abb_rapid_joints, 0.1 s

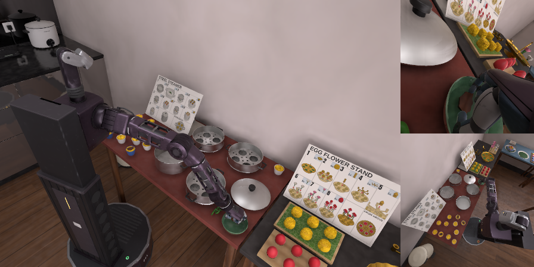R joints 53 89 -147 53 92 9 82, 95 -744 13, 0 0 -100, 20 -98 0, 23, tips 13 14 91, 13 63 91, 5 37 58, -9 35 51, -18 34 46. Torso joints 647. Base. Camera -615 -812 1044, 74 28 -61, 38 -92 4
MoveAbsJ [53.3,88.6,-147.5,52.5,91.7,9.4,82.4], vmax, fine, tool0;
g_MoveTo 23.1;
Set_thumb [13.3,14.3,90.7];
Set_index [13.5,63.1,91.4];
Set_middle [5.2,36.8,57.6];
Set_ring [-8.5,34.6,50.8];
Set_little [-18.3,33.7,46.3];
Set_torso [646.9];
Set_base [0.0,0.0,0.0];

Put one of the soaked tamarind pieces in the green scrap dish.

MoveAbsJ [49.2,86.1,-147.7,50.7,94.2,11.3,84.2], vmax, fine, tool0;
g_MoveTo 20.4;
Set_thumb [13.0,14.9,89.9];
Set_index [13.3,60.9,90.9];
Set_middle [5.2,36.8,57.5];
Set_ring [-8.6,34.7,50.5];
Set_little [-18.0,33.7,46.4];
